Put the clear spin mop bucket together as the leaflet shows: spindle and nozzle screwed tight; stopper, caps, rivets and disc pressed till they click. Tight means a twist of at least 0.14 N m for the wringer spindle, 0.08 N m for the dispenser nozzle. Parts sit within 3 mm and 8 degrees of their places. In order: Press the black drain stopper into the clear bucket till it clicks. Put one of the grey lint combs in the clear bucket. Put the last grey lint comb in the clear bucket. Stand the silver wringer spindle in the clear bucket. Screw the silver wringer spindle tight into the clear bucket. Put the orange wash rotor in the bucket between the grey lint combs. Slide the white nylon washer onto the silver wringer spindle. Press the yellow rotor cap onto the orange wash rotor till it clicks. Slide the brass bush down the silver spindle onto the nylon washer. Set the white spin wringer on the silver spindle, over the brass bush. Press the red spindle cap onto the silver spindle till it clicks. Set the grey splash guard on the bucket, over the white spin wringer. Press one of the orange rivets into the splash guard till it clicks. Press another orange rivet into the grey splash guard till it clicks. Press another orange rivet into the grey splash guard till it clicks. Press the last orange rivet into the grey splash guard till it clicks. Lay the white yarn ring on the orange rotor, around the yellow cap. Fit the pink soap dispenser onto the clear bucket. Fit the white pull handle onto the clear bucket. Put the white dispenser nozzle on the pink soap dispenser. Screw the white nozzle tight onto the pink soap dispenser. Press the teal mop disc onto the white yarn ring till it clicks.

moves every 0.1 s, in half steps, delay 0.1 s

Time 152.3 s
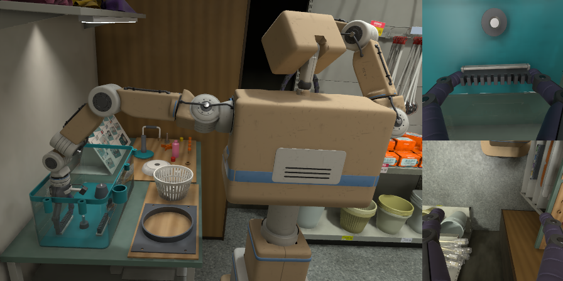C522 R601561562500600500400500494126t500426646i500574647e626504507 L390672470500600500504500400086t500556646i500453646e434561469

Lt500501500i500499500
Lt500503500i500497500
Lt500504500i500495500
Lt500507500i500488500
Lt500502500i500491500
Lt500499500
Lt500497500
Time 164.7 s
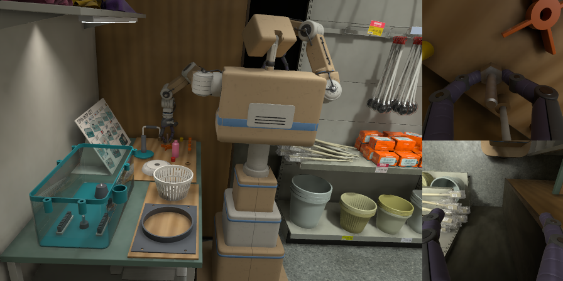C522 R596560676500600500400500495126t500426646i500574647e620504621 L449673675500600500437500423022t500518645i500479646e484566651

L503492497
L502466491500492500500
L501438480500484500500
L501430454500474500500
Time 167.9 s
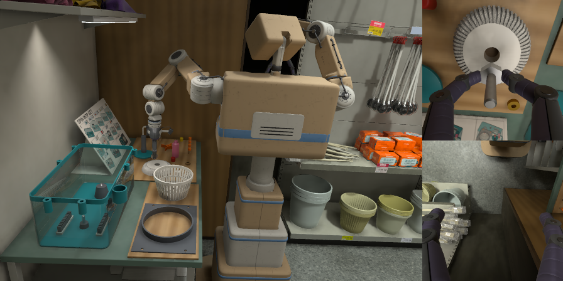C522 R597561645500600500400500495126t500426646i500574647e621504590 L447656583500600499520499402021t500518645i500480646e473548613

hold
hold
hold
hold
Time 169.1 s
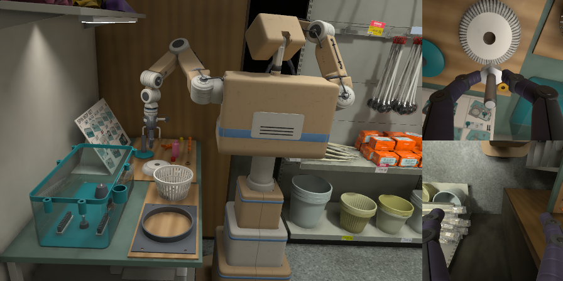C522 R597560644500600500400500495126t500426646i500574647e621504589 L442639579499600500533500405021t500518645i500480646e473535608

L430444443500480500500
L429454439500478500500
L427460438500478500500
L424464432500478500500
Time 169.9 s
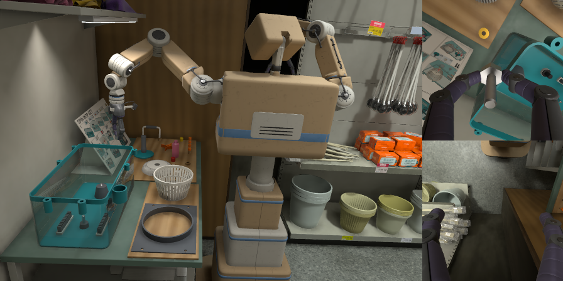C522 R597560644500600500400500495126t500426646i500574647e621504589 L412622551500600500561500421021t500518645i500480646e451526583

L466486402499478502500
L480498401499478502500
L491524407499478502500
L498554421502478501500
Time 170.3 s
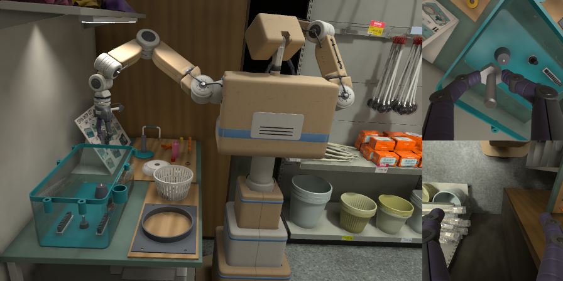C522 R597560644500600500400500495126t500426646i500574647e621504590 L405621531500600500573500432021t500518645i500480646e442527568

L499578442500478503500
L499590463499478502500
L502596481499478502500
L502592491500480503500
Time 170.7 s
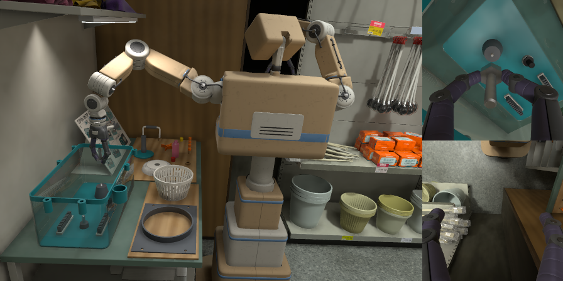C522 R597560644500600500400500495126t500426646i500574647e621504590 L405639520500600500583500444021t500518645i500480646e435537557

L503580497500484503500
L503566500499488502500
L503534500
L503508500
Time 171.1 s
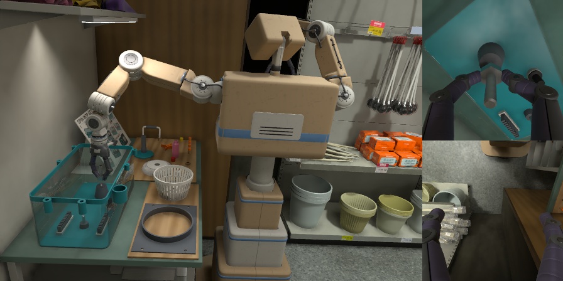C522 R597560644500600500400500495126t500426646i500574647e621504590 L405656520500600500589501453021t500518645i500480646e431547552

hold
hold
hold
L500502497
L498506499
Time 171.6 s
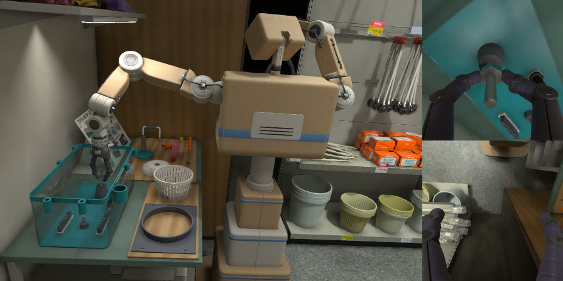C522 R597560644500600500400500495126t500426646i500574647e621504590 L405656520499600500589501454021t500518645i500480646e431547552

L500508500
L500506500502500501500
L501506498
L503508497
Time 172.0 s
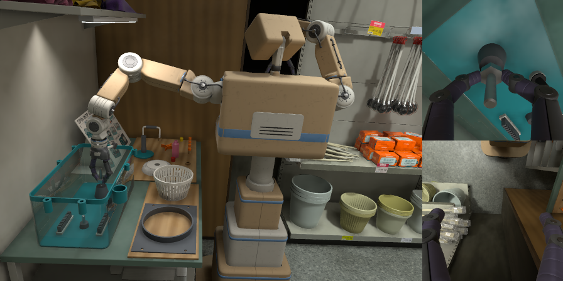C522 R597560644500600500400500495126t500426646i500574647e621504590 L404658520499600500589501454021t500518645i500480646e430549551

L503508497
L501508498
L501508498
L501508498
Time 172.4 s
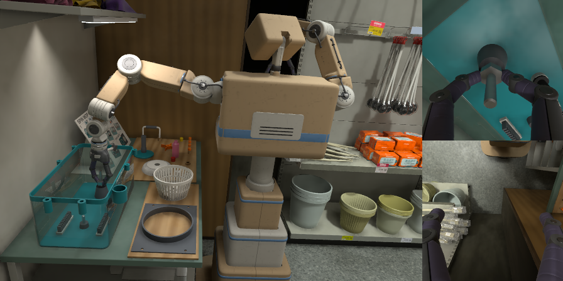C522 R597560644500600500400500495126t500426646i500574647e621504590 L404661520499600501589501453021t500518645i500480646e430551550

L501506498
L501496498
hold
hold
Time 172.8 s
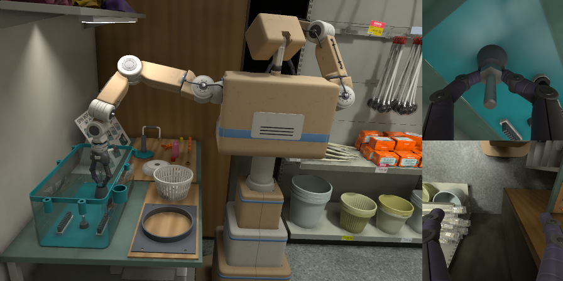C522 R597560644500600500400500495126t500426646i500574647e621504590 L404661520499600500589501454021t500518645i500480646e430551550

hold
hold
hold
L501496498500546500500
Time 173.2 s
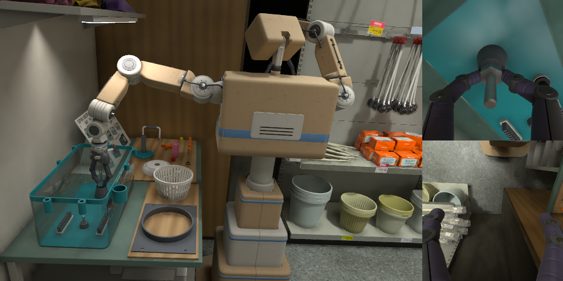C522 R597560644500600500400500495126t500426646i500574647e621504590 L404661520499600501589501454021t500518645i500480646e430551550

L500496497500592500500
L500498497499610502500
L500498497499614502500
L498496499499616502500
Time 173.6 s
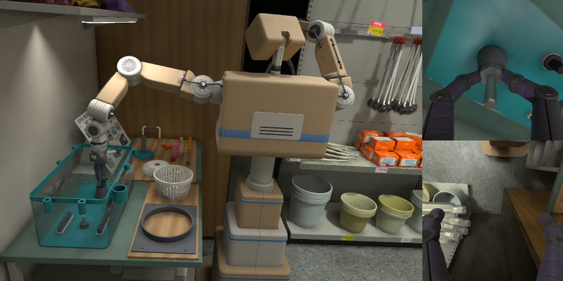C522 R597560644500600500400500495126t500426646i500574647e621504590 L404662520499600501553501415021t500518645i500480646e430552551

L498496499499616502500
L498498499499614502500
L498498499499614502500
L500496500499614502500
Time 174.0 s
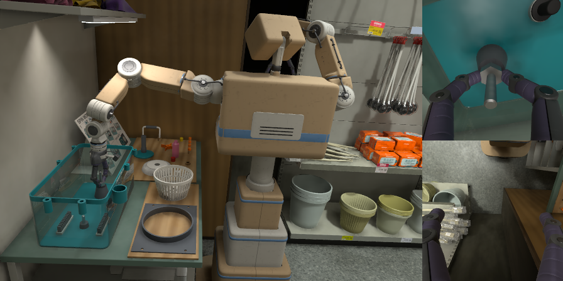C522 R597560644500600500400500495126t500426646i500574647e621504590 L404662520499600501473500404021t500518645i500480646e429554552

L500496500499614502500
L500498500499614502500
L500498500499616502500
L500496500499616502500
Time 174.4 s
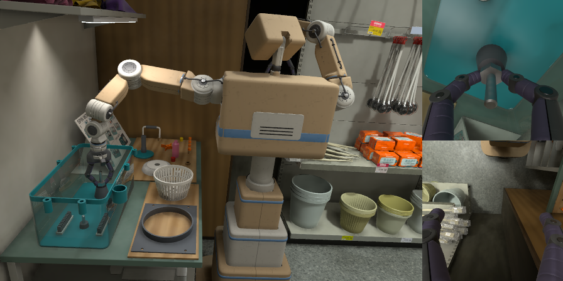C522 R597560644500600500400500495126t500426646i500574647e621504590 L404662520499600501411500455021t500517645i500480646e429556554

L502496501499614502500
L502498501499616502500
L503498500499616502500
L503496500499612502500
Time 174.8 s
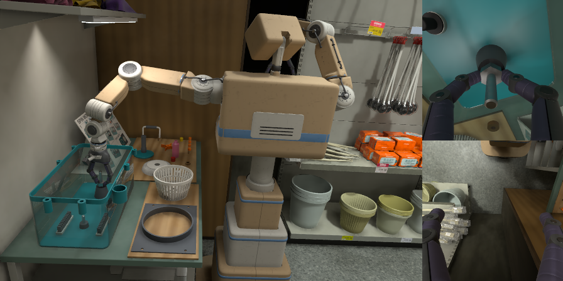C522 R597560644500600500400500495126t500426646i500574647e621504590 L404662521499600501407499537021t500517645i500480646e429558555

L503496500499614502500
L503498500499616502500
L504498498502616501500
L504496498502612501500
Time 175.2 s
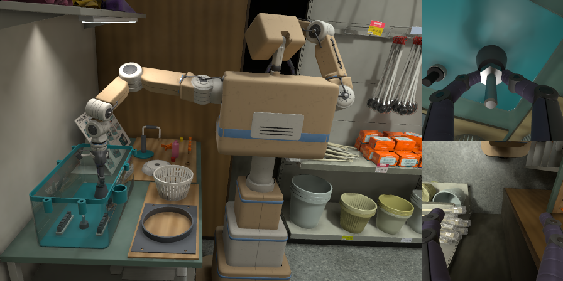C522 R597560644500600500400500495126t500426646i500574647e621504590 L404662521499600500455500590021t500518645i500480646e429559557

L504498498500614500500
L504498498499614502500
L504496498499614502500
L503498497500614500500
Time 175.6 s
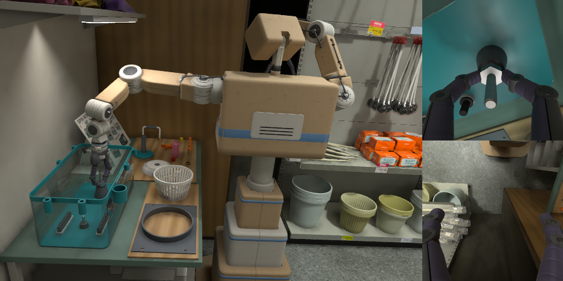C522 R597560644500600500400500495126t500426646i500574647e621504590 L404662521499600500545500589021t500518645i500480646e429561558

L503498497500604500500
L503496497500568500500
hold
L503498500500504500500
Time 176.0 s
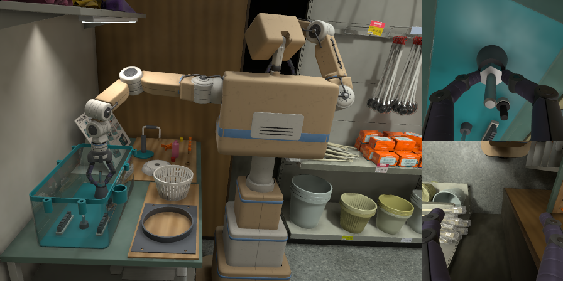C522 R597560644500600500400500495126t500426646i500574647e621504590 L404662520499600501592501540021t500518645i500480646e429563559

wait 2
Lt500486495i500524490
Lt500495498i500509497
Lt500501500i500499500
Lt500503500i500497500
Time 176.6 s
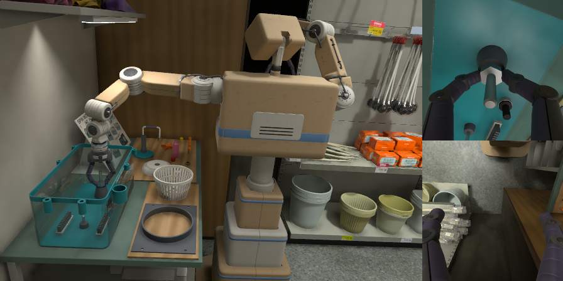C522 R597560644500600500400500495126t500426646i500574647e621504590 L404662521499600500593501538023t500518645i500479646e429563559

Lt500505500i500496500
Lt500509500i500494500
hold
Li500498500
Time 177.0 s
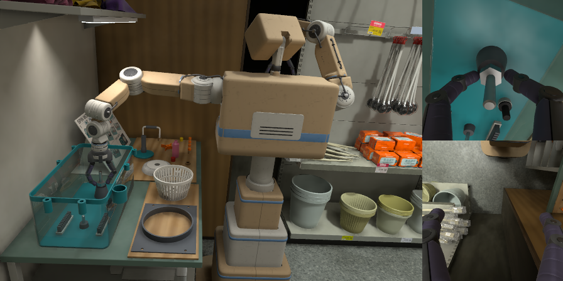C522 R597560644500600500400500495126t500426646i500574647e621504590 L404662521499600501593501538033t500524645i500475646e429563559

L503496497500492500500
L500496497500454500500
L498496499500414500500
L498496499500396500500
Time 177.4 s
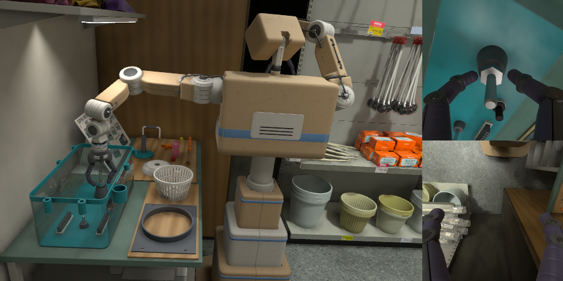C522 R597560644500600500400500495126t500426646i500574647e621504590 L404662521499600500582501557040t500528645i500472646e429563559

L500494497500390500500
L501496498500390500500
L503496497500390500500
L503496497500388500500
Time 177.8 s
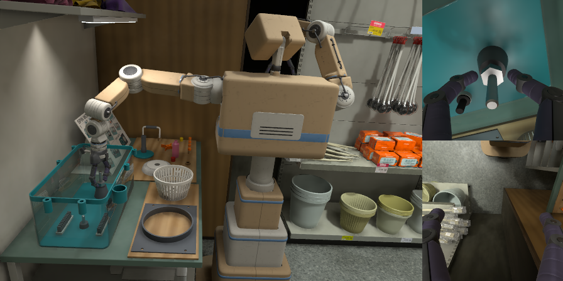C522 R597560644500600500400500495126t500426646i500574647e621504590 L404662521500600500517500599040t500528645i500472646e429561558

L501496498500388500500
L501498498500392500500
L501498498500392500500
L501496498500388500500
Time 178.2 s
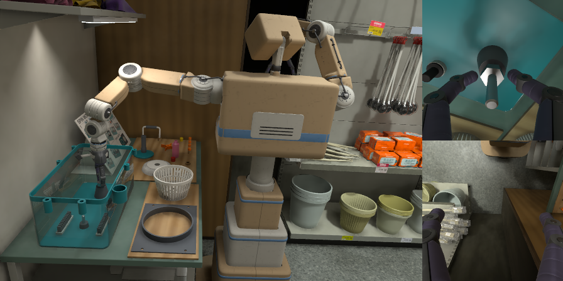C522 R597560644500600500400500495126t500426646i500574647e621504590 L404662521500600500440501580040t500528645i500472646e429559557

L501496498500390500500
L504496498500390500500
L504496498500390500500
L501496498500390500500
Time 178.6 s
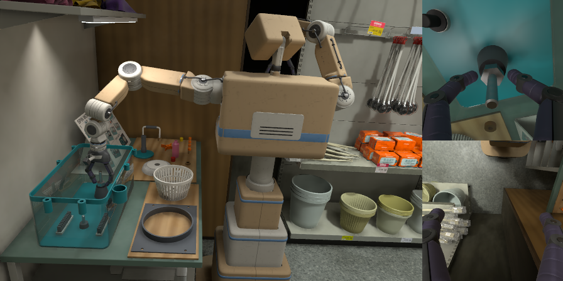C522 R597560644500600500400500495126t500426646i500574647e621504590 L404662521501600500401501512040t500528645i500472646e429558555

L501498498500388500500
L501498498500390500500
L503496500500390500500
L503496497500390500500
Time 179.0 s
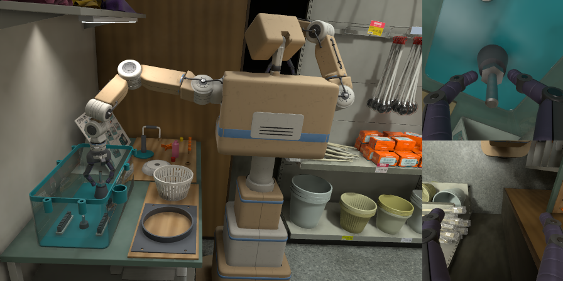C522 R597560644500600500400500495126t500426646i500574647e621504590 L404662521501600500423501436040t500528645i500472646e429556554

L501496498500392500500
L503498497500390500500
L503498500500390500500
L503496500500390500500
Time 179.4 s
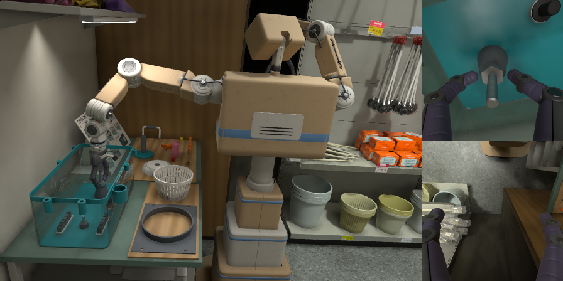C522 R597560644500600500400500495126t500426646i500574647e621504590 L404662520500600500493501400040t500528645i500472646e429554553

L501496498500390500500
L501496498500392500500
L503498497500396500500
L503498497500436500500
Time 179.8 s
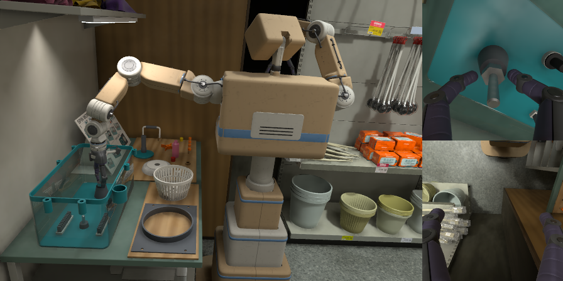C522 R597560644500600500400500495126t500426646i500574647e621504590 L404661521500600500567500425040t500528645i500472646e429553551

L503498497500474500500
hold
L503496500
hold
Lt500496500i500504500
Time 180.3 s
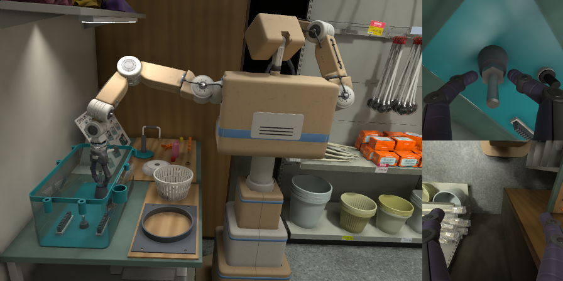C522 R597560644500600500400500495126t500426646i500574647e621504590 L404662521500600500580500440040t500528645i500472646e430552550

hold
Li500504500
Lt500497501i500504501
Lt500497501i500504501
Lt500496500i500505500
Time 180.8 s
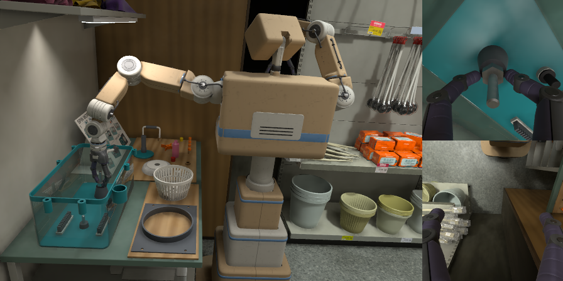C522 R597560644500600500400500495126t500426646i500574647e621504590 L404662521500600500580500440031t500524646i500477646e430552551

Lt500495500i500506500
Lt500499500i500506500
Lt500493498i500512496
Lt500485494i500523490
L501498498500508500500t500478490i500532483
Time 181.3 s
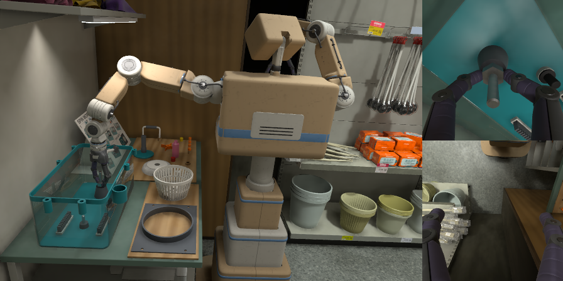C522 R597560644500600500400500495126t500426646i500574647e621504590 L404661521500600500580500440023t500521646i500481647e430552551

L501496498500546500500i500530484
L503496497500588500500t500477490i500531484
L503496497500610500500
L501496498500614500500
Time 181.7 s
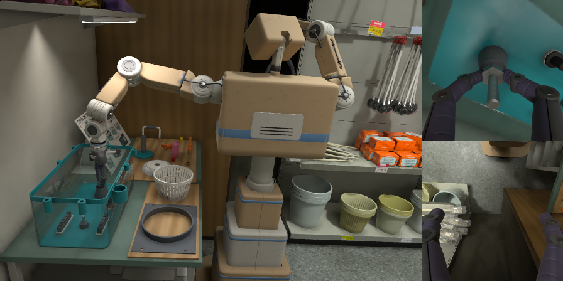C522 R597560644500600500400500495126t500426646i500574647e621504590 L404662521500600500548500412021t500520646i500482647e429553551

L501496498500614500500
L503496497502614501500
L503496497502616501500
L501496498500612500500
